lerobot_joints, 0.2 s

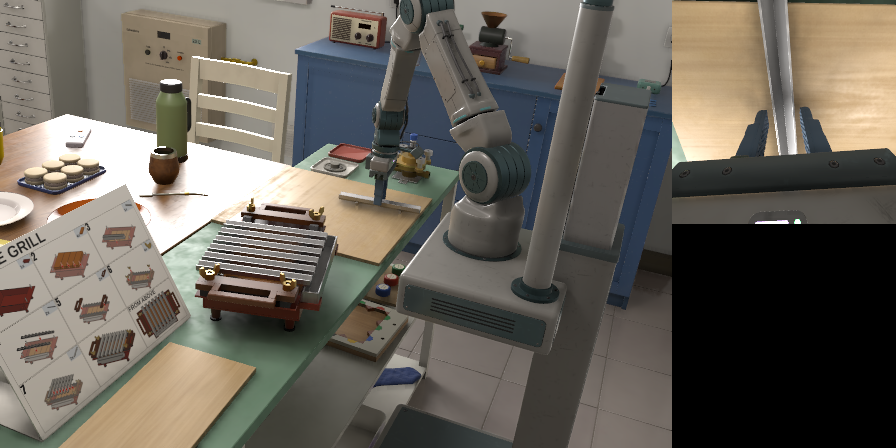R joints 29 37 -15 118 21 27 -66, 388 -291 40, 0 0 -100, -11 99 0, 35. Torso joints 501. Base. Camera -164 1429 802, 33 -84 -43, -92 -39 7
{"j1.pos": 29.3, "j2.pos": 37.4, "j3.pos": -14.9, "j4.pos": 118.5, "j5.pos": 20.7, "j6.pos": 26.5, "j7.pos": -66.1, "grip.pos": 31, "t1.pos": 501.0, "forward.pos": 0.0, "left.pos": 0.0, "turn_left.pos": 0.0}

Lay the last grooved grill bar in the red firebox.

{"j1.pos": 29.8, "j2.pos": 38.2, "j3.pos": -14.3, "j4.pos": 118.7, "j5.pos": 21.0, "j6.pos": 25.5, "j7.pos": -66.5, "grip.pos": 31, "t1.pos": 501.1, "forward.pos": -0.1, "left.pos": 0.0, "turn_left.pos": 0.0}
